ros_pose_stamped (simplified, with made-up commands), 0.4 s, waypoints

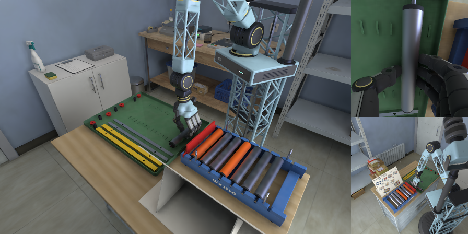R 512 218 35, -6 11 -99, -48 87 13, 31, tips 0 -28 175, 30 26 178, 0 26 178, -30 26 178. Base. Camera 860 930 715, -30 -74 -60, -93 38 0
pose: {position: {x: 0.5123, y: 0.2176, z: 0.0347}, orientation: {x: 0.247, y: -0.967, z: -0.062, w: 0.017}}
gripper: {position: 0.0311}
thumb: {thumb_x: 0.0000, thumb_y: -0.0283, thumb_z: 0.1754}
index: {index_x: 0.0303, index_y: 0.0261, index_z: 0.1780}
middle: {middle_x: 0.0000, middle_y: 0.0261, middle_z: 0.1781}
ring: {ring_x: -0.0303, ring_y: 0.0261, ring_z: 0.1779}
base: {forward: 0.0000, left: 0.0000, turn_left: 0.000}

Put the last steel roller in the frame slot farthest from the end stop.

pose: {position: {x: 0.5123, y: 0.2176, z: 0.0467}, orientation: {x: 0.247, y: -0.967, z: -0.062, w: 0.017}}
gripper: {position: 0.0142}
thumb: {thumb_x: 0.0000, thumb_y: -0.0009, thumb_z: 0.1637}
index: {index_x: 0.0303, index_y: 0.0115, index_z: 0.1732}
middle: {middle_x: 0.0000, middle_y: 0.0114, middle_z: 0.1733}
ring: {ring_x: -0.0303, ring_y: 0.0114, ring_z: 0.1732}
base: {forward: -0.0001, left: 0.0000, turn_left: 0.000}
